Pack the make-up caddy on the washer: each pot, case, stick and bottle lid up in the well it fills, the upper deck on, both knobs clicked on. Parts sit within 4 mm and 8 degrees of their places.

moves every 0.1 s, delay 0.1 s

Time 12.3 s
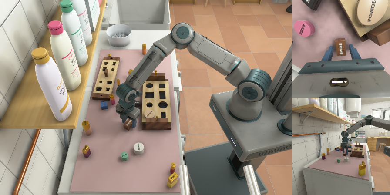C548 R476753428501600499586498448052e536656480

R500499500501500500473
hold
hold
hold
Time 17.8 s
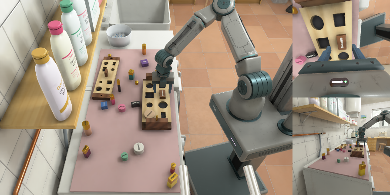C548 R518739472501600500600499497068e585638512

R481479450500517500500
R480485447499519500500
R480490447499519500500
R480494446500519500500
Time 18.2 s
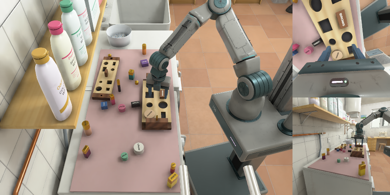C548 R511730454501600500597499474068e574632501

R479495445500520500500
R479496445500520501500
R479498446500519501500
R479500445499519500500
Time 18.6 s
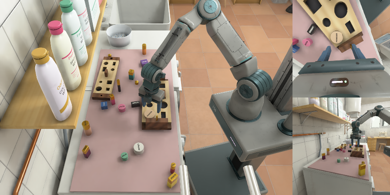C548 R503728431501600500586499449068e559629487

R479503445499519500500
R480506446500519501500
R481512450500518501500
R484520457500515501500
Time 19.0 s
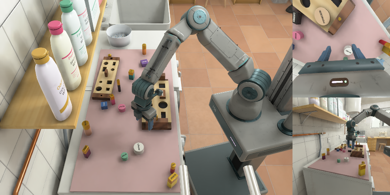C548 R495729409502600500569499427068e545632471

R488526469500511500500
R493527482500507501500
R496523492
R499516497499501501500
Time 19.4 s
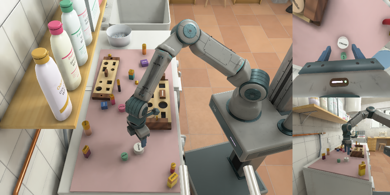C548 R490739395502600501555500417068e536639459

R500509499
hold
R500501500
hold
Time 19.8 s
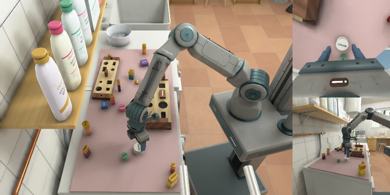C548 R490743394501600500554499416068e534641458

hold
R500505499
R500511497e494511500
R500516496e491518503
R500517497
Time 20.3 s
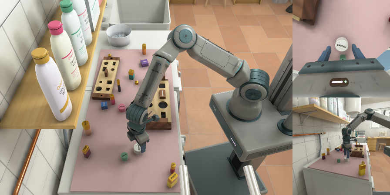C548 R489746393501600500555499416068e533643458

R500515499
R500511500
R500506500
hold
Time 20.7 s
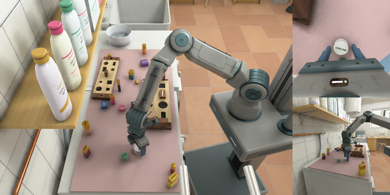C548 R489752393501600500554499416068e530648458

R500501500
hold
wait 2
R500500500500500499473
hold
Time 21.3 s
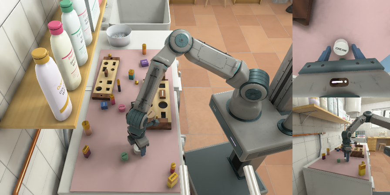C548 R489752393501600500554499416068e530649458

hold
hold
R500497500
R500491500500500501492
R501482502
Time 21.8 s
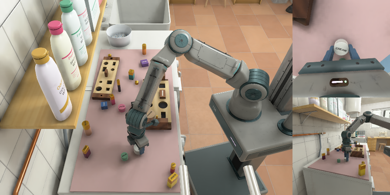C548 R489752393502600500554499416047e530649458

R502472504
R505463511
R510457520
R515458531
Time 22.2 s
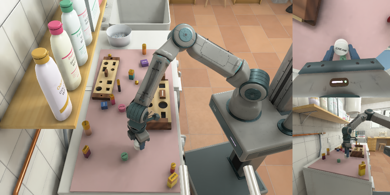C548 R490742395500600500555499416047e534642461

R520465540
R522474546500501499500
R523481549
R524486551
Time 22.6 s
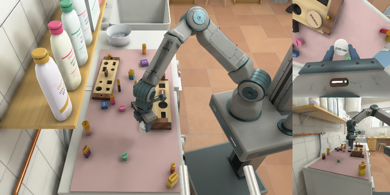C548 R497727410500600499554500416047e548630473

R525491552
R526495552
R525499552500501500500
R525505551
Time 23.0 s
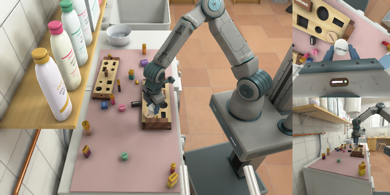C548 R507722431500600499554499416047e564624486

R524512550
R521521544
R516530535
R511533522
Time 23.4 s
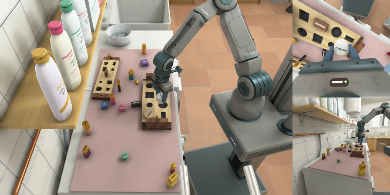C548 R516727451500600499553499415047e578623496

R506531511
R502523504
R500516501
R500509500
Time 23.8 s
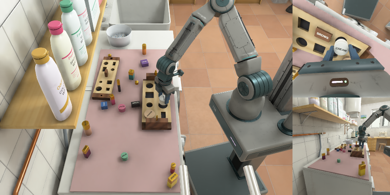C548 R519739457500600499553499415047e577628501

R500504500
R500501500
hold
R500500500
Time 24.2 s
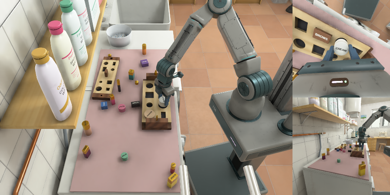C548 R519742457500600499553499415047e576630501

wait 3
R500501500500501499500
R499503500500501498500
R499505500500500498500
R499505500
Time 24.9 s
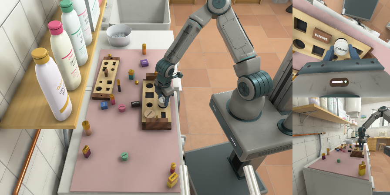C548 R519743457501600499553498415047e575630501

R500505500
R500505500
R500506500
R500506499
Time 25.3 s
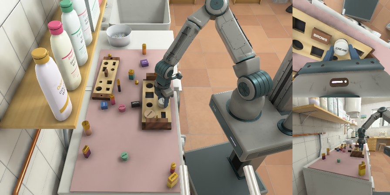C548 R519745457502600499553498415047e573632501

R500505499
R500505500
R501504501
hold
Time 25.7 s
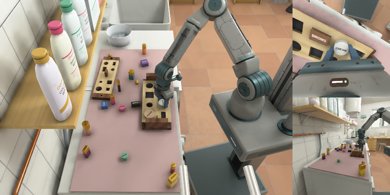C548 R519747457502600499553498415047e572633502

hold
hold
R500501499500500499511
hold
hold
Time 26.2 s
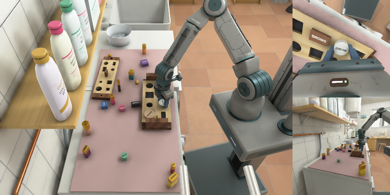C548 R519747457502600499553498415057e572633502

hold
R500498501
R499490502500500501500
R498481505
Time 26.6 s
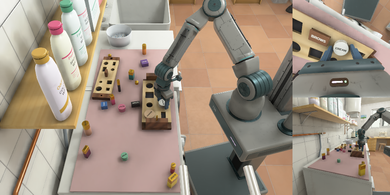C548 R519748457503600499553498415058e571634502

R497474515500501501500
R493472526500502500500
R489475539500504500500
R486480546500504500500
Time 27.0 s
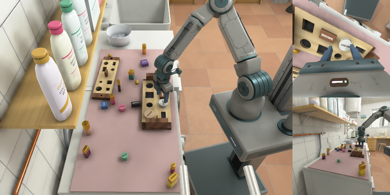C548 R517738463501600499552499414058e579629502

R485485551500504500500
R485489553500504500500
R485492554500505500500
R485493554500505500500
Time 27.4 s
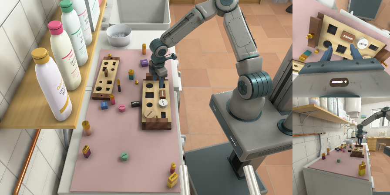C548 R511731483501600499547498412058e585631507

R485493554501505500500
R485493554501504501500
R485494553501504501500
R485496554501505501500
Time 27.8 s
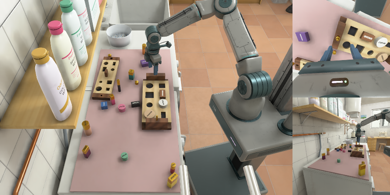C548 R505729505501600498541498409058e587637512

R484498554501505500500
R484501553500504500500
R485507552500504500500
R486513551501504501500
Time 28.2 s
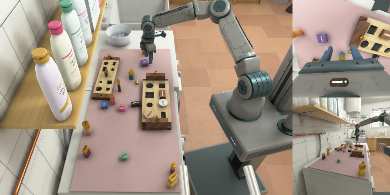C548 R498728527501600498535498406058e583646515

R487522543501504501500
R490528534501503500500
R494530521501502500500
R496526510
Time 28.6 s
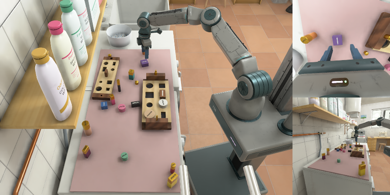C548 R493736545501600498529498404058e575659518

R499519503
R499513500
R499507499
hold
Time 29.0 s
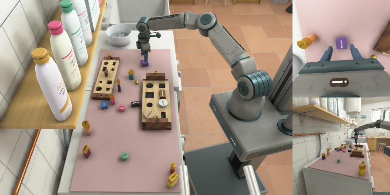C548 R493745548501600498529498404058e573664518

hold
hold
R500505499500500500506
R500510499
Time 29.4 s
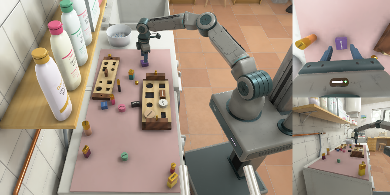C548 R492746548501600499529499404058e573665518

R500515499
R500515499
R500513499
R500510500
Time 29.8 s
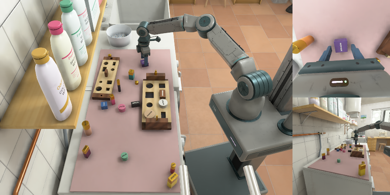C548 R492751547501600498529498404064e572667519

R500506500
R500503500
hold
hold
R500500500500500500473
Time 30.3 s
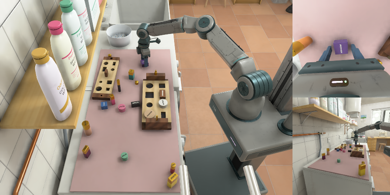C548 R492754547501600499529498404064e572669519

hold
hold
hold
R500499500
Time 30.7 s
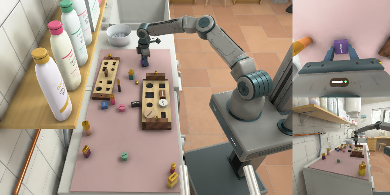C548 R492754547501600499529498404043e572669519

R500495500500500500492
R500488499
R501479495
R501472489500501500500
R503469477500503500500
